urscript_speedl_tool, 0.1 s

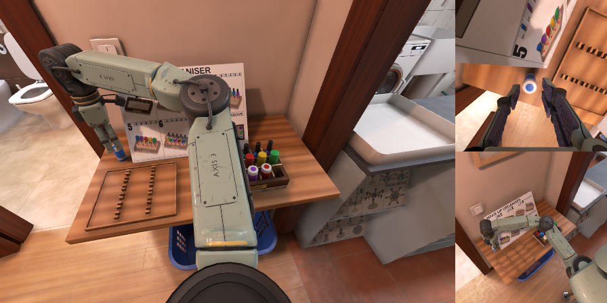R -376 390 449, 0 100 0, 52 0 -86, 41. Base. Camera 476, 0 70 72, 100 0 0

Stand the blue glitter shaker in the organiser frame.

speedl(in_tool([-0.001, -0.018, 0.021, 0.00, 0.00, 0.00]), a=5)
rq_move(168)
set_base([0.000, 0.000, 0.00])
